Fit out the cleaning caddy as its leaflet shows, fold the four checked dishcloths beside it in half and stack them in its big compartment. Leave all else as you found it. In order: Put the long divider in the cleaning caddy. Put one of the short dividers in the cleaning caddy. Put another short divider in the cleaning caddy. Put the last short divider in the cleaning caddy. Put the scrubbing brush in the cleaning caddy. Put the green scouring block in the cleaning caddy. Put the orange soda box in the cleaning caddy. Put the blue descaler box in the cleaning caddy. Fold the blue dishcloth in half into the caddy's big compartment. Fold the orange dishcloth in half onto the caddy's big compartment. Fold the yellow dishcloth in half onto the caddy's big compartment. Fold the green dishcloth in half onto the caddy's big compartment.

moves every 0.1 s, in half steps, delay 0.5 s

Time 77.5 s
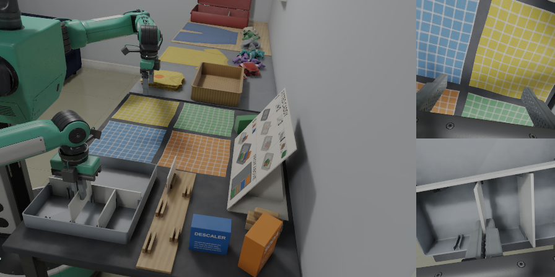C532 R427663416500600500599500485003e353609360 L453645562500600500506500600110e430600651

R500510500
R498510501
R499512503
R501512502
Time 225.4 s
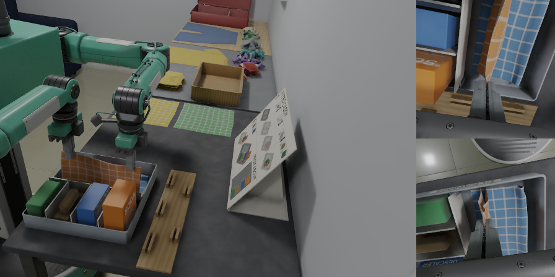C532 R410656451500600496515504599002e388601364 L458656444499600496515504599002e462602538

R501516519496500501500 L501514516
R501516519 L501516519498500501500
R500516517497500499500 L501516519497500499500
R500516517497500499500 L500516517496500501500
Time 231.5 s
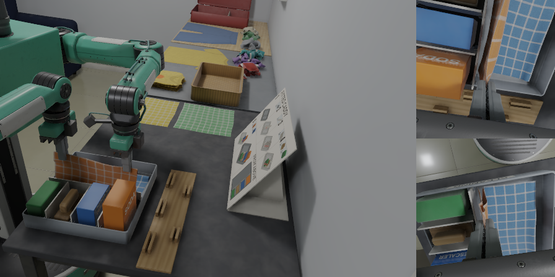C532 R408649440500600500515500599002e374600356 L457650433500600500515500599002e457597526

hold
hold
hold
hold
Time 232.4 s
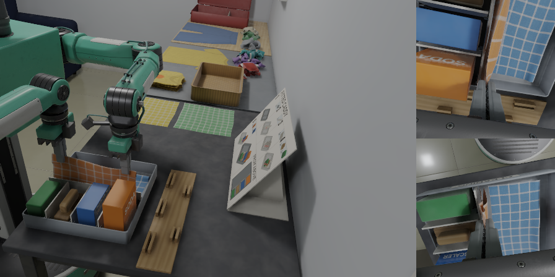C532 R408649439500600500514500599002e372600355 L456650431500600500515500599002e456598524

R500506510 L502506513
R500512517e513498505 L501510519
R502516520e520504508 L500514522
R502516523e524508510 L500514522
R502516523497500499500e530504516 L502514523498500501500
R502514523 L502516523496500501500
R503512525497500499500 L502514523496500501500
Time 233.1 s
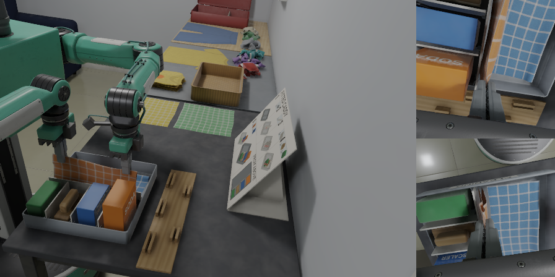C532 R408651440500600500515500599002e374600356 L457652433500600500515500599002e458598526

R502514523496500501500 L502514523496500501500
R500516522 L502516523
R500516522497500499500 L503516522498500501500
R500516522496500501500 L502516520496500501500
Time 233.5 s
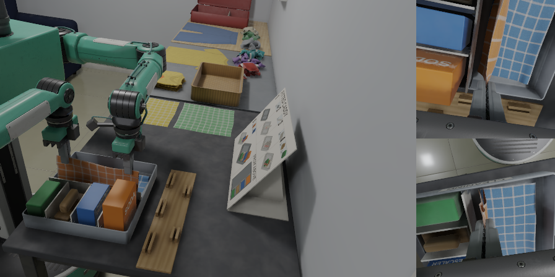C532 R409655445500600498515502599002e380601359 L457656438500600498515502599002e460601532

R502518520 L502516520496500501500e507506524
R502518520496500501500 L500516522496500501500e507506524
R502516520 L501516519
R500516522497500499500 L502516520496500501500
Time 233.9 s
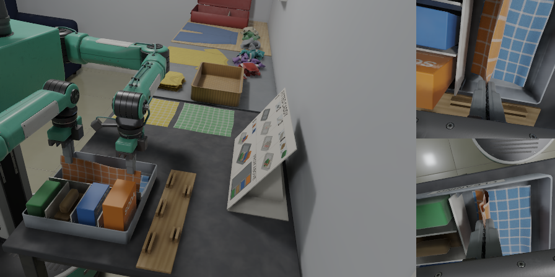C532 R410659449500600495515505599002e387603363 L458660443499600496515504599002e462603537

R500518522496500501500 L502518520
R502516520 L500518522496500501500
R500516522497500499500 L500516522
R500516522496500501500 L502516520496500501500
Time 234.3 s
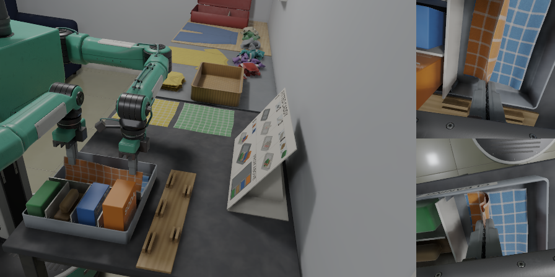C532 R410663454499600493514507599002e393604367 L458664447499600493515507599002e464605543

R500516522496500501500 L502516520
R500516522496500501500 L502516523496500501500
R502516520 L500516522
R502516520497500499500 L502516520496500501500
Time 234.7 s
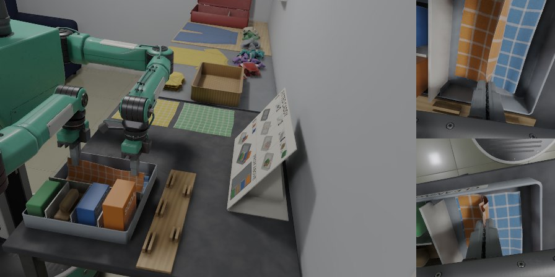C532 R411667458499599490515510598002e399606372 L459668451499599490515510598002e465608548

R500516522496500501500 L502514520
R500516522496500501500 L503514522496500501500
R500516522496500501500 L502516520496500501500
R502516520 L502516520
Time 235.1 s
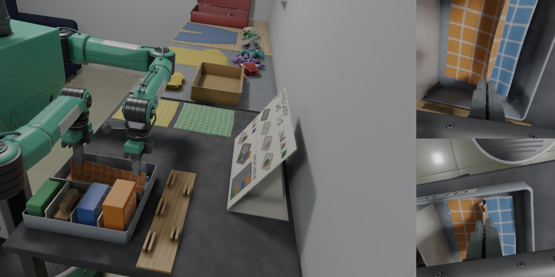C532 R412670461498599488514513598002e405609377 L460671455498599487515513598002e466611554

R501512516497500499500 L500512517497500499500
R499508513e513496518 L499508513
Re506494508
hold
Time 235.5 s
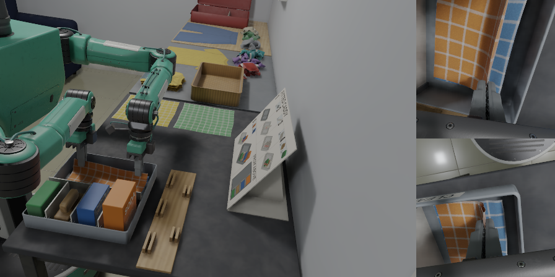C532 R412674466497599484514516598002e410611383 L460675459497599484515516598002e466614560

hold
hold
hold
hold
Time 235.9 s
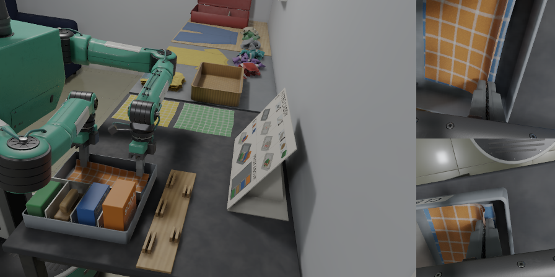C532 R413676468498599483515517597002e413611387 L461677462498599483515517597002e466615563

hold
hold
R499500503 L499500503
R500502507 L499502506
R500504510 L499504506
R498504508 L499502506
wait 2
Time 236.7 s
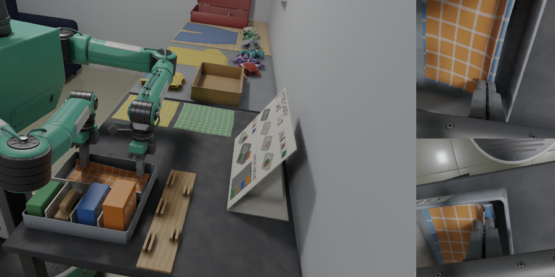C532 R413676468498599483514517598002e413611387 L461677462498599483515517597002e466615563

R498498501
hold
R498498501498500501510 L498500501498500501505
R498498501498500501505
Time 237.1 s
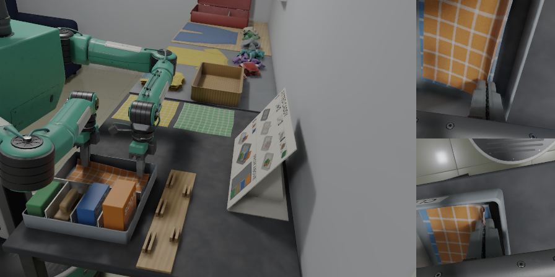C532 R413677470498599483514517598002e414612388 L461678463497599483515517597002e466616564

L498498501500500500505
R501500502
R500500500500500500506
hold
R498498501500500500504 L498498501500500500505
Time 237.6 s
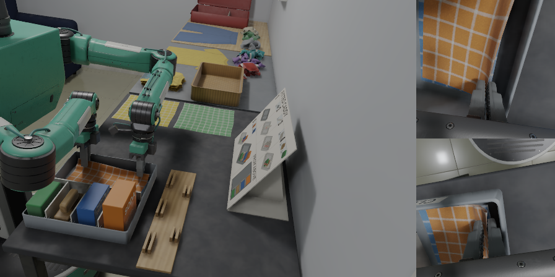C532 R413677470497598483514518597008e414612389 L461678463497598483515517597004e466616564

hold
hold
hold
R498494504 L498494504
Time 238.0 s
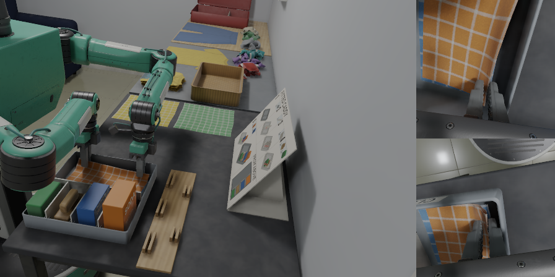C532 R413677470497598483514518597012e414612389 L461678463497599483515517597013e466616564

R499488506 L498488504
R500480507 L498480504
R500472510 L499476506e501480502
R500466510 L498470508e501482504
R498464508502500499503 L498464508500500500503e501484504
R500462507 L499460506502500499500
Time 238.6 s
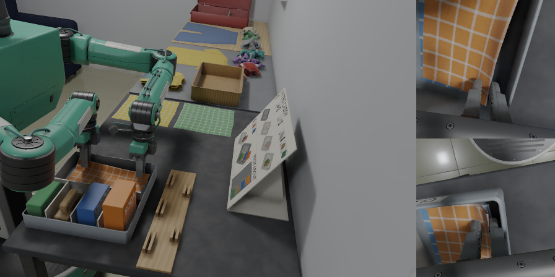C532 R413677469497598483514518597012e414611388 L461677463497599483515517597013e466616564

R500460507502500499507 L500458507503500498508
R500456510504500499500 L498456508504500499500
R498458511506500498506 L498458511507500500506
R500460510506500498500 L498460508507500500500
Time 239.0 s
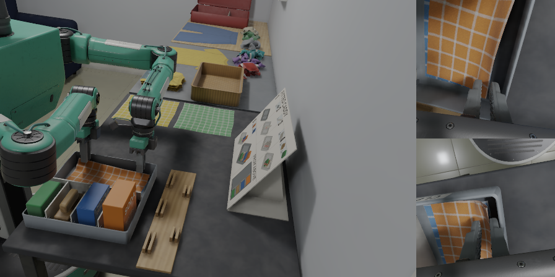C532 R413671471497598483514517597013e415607389 L461672464497598483515517597015e467611566

R500464507507500500504 L498462508506500498503
R500468507 L498468508506500498500
R499474506504500499500 L499474506
R499480506 L499480506503500501500
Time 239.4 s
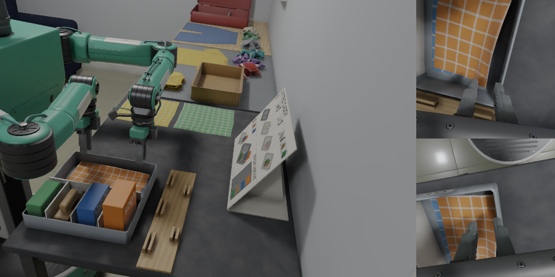C532 R414661473498599486514514598029e414603389 L461662466498599486515514598030e467606566

R498486504503500501500 L501486504
L499492503502500499500
L498496501502500499503
R498498501
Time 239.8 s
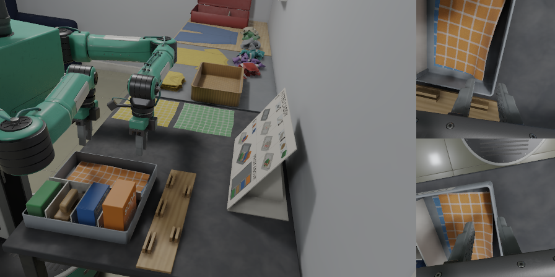C532 R414655474499600490514510598033e413600388 L461655467499600490515510598033e466602565

hold
hold
hold
hold
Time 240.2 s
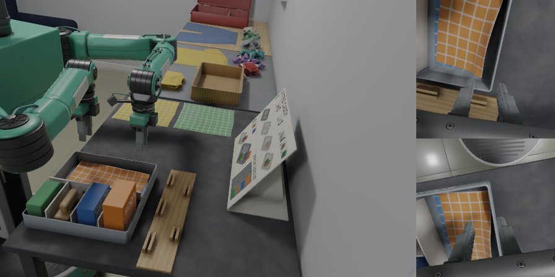C532 R414653475498600492514509599033e413599388 L461654468499600492515509599033e466601564

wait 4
L497500499
hold
hold
hold
B500503500
B498512500
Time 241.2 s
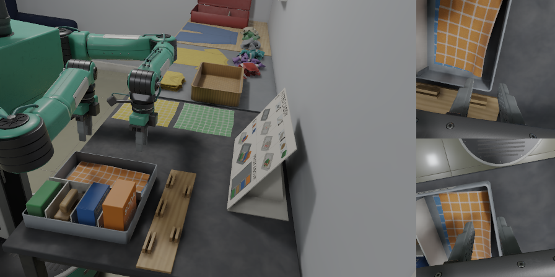C532 R414653475498600492514509599033e413599388 L461654468499600492515508599036e466601564

B496526500
B495539500
L501496512 B494549500
B493557501
B492561501
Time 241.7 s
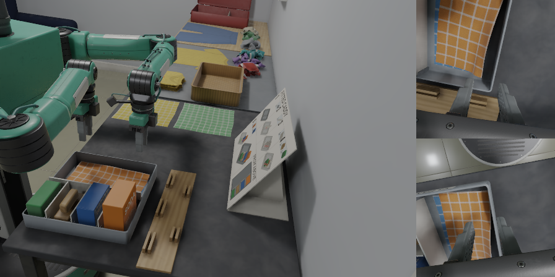C532 R414653476498600492514508599033e413599390 L461654469499600492515508599036e467601566

B492561500
B492558500
B493553501
B494544501
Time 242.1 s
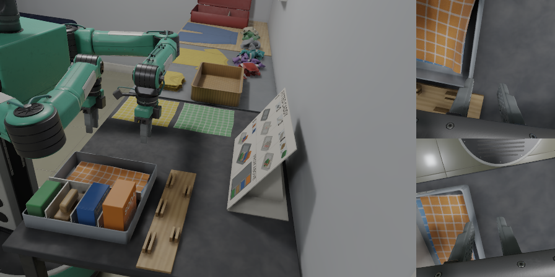C532 R417653494498600492514509599033e417599411 L464654487499600492515508599036e470601587

B496533500
B498520500
hold
hold
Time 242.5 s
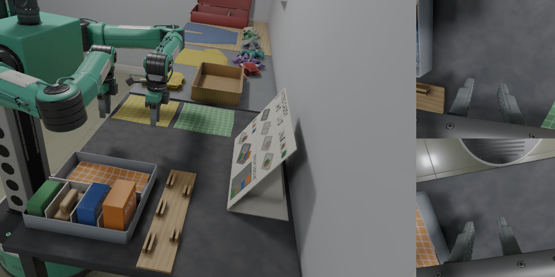C532 R421653523498600491514509599033e420599436 L468654516499600492515509599036e473601612

hold
hold
hold
hold
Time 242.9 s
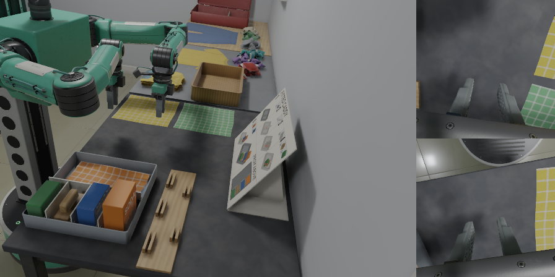C532 R423653533498600491514509599033e422599445 L470654526498600491515509599036e475601621

hold
hold
R499500516500500500503 L499500516
R499504534502500499500 L499502534502500499500
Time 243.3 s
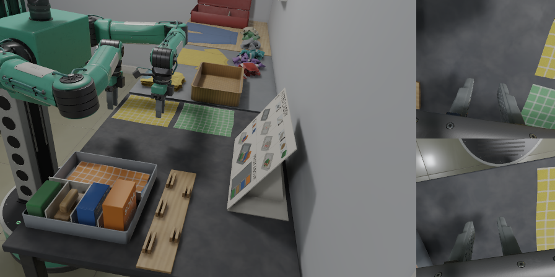C532 R422653532498600492514509599033e422599445 L470654525499600492514508599036e475601621

R501506555504500499500 L501506555503500501500
R503508568504500499500 L501508568504500499503
R501510579504500499500 L501510579504500499500
R501510587504500499504 L501510587504500499500
